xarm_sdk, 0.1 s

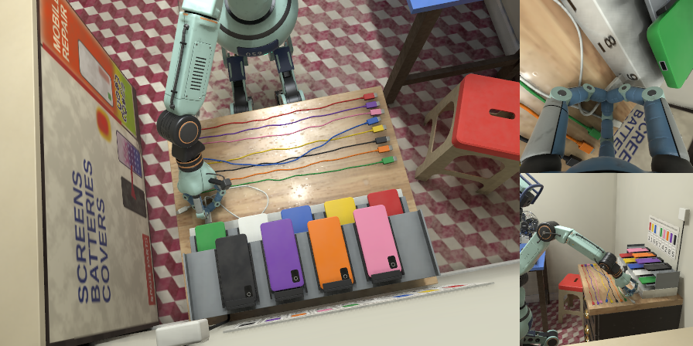R 634 -213 19, 60 1 -80, 33 -91 23, 0, tips 0 -8 133, 7 4 131, -7 6 133. Base. Camera 867 -41 1054, -28 -2 -96, 17 98 -7
arm.set_servo_cartesian([634.5, -213.0, 19.0, 163.7, -33.2, 29.1])
arm.set_gripper_position(3)
arm.move_thumb(0.0, -7.5, 133.0)
arm.move_index(6.6, 4.2, 130.8)
arm.move_middle(-7.2, 5.9, 133.2)
base.move(0.0, 0.0, 0.0)

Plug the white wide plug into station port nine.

arm.set_servo_cartesian([641.6, -213.4, 19.1, 163.0, -33.7, 29.5])
arm.set_gripper_position(0)
arm.move_thumb(0.0, -3.1, 130.1)
arm.move_index(4.1, 2.2, 129.3)
arm.move_middle(-2.1, 1.1, 129.2)
base.move(-0.2, 0.0, 0.0)
